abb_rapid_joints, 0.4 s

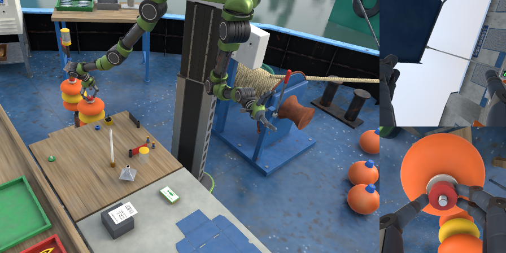R joints 81 29 37 -28 -95 -42, 100 -686 871, 0 0 -100, 83 -56 0, 38, tips 0 -28 145, 12 28 146, -12 27 147. L joints 44 -20 141 1 -35 -1, 403 522 1431, 59 55 59, 43 40 -81, 126, tips 0 75 145, 12 -74 147, -12 -74 147. Torso joints 838. Base. Camera 1544 608 2178, -73 -28 -63, -42 90 10
T_ROB_R: MoveAbsJ [81.2,28.7,37.2,-28.2,-95.1,-42.0], vmax, fine, tool0;
T_ROB_R: g_MoveTo 38.4;
T_ROB_R: Set_thumb [0.0,-28.3,145.3];
T_ROB_R: Set_index [11.5,27.6,146.3];
T_ROB_R: Set_middle [-11.5,26.9,146.7];
T_ROB_L: MoveAbsJ [43.6,-20.2,140.9,0.9,-34.8,-0.8], vmax, fine, tool0;
T_ROB_L: g_MoveTo 126.1;
T_ROB_L: Set_thumb [0.0,75.2,145.4];
T_ROB_L: Set_index [11.5,-74.1,146.5];
T_ROB_L: Set_middle [-11.5,-74.1,146.5];
Set_torso [838.2];
Set_base [0.0,0.0,0.0];

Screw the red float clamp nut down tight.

T_ROB_R: MoveAbsJ [81.1,28.4,37.7,-28.9,-94.6,-43.6], vmax, fine, tool0;
T_ROB_R: g_MoveTo 42.5;
T_ROB_R: Set_thumb [0.0,-29.5,145.2];
T_ROB_R: Set_index [11.5,29.4,146.3];
T_ROB_R: Set_middle [-11.5,28.6,146.7];
T_ROB_L: MoveAbsJ [43.5,-20.2,140.9,0.7,-34.9,-0.6], vmax, fine, tool0;
Set_base [-0.2,0.0,0.0];
